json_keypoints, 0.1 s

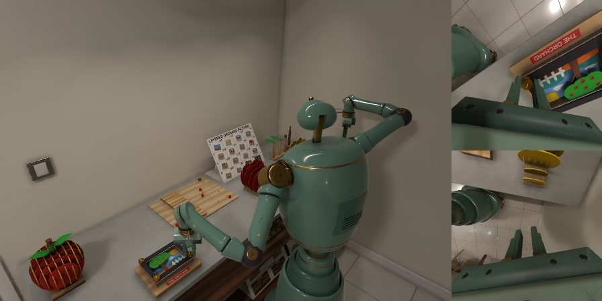R 315 -512 289, 0 0 -100, 61 -79 0, 18. L 154 608 71, -1 0 -100, 52 86 -1, 22. Base. Camera -654 886 952, 78 -45 -44, -51 -86 -2
{"right": {"points": [314.6, -512.6, 409.2, 303.2, -496.8, 289.2, 326.6, -527.3, 289.1]}, "left": {"points": [155.1, 608.1, 190.8, 165.1, 625.8, 70.6, 143.2, 589.5, 70.9]}, "base": [0.0, 0.0, 0.000]}

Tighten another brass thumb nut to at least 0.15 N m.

{"right": {"points": [315.0, -512.4, 409.1, 303.6, -496.7, 289.2, 327.0, -527.2, 289.1]}, "left": {"points": [155.3, 608.8, 190.5, 160.1, 634.7, 70.3, 148.9, 581.5, 70.7]}}
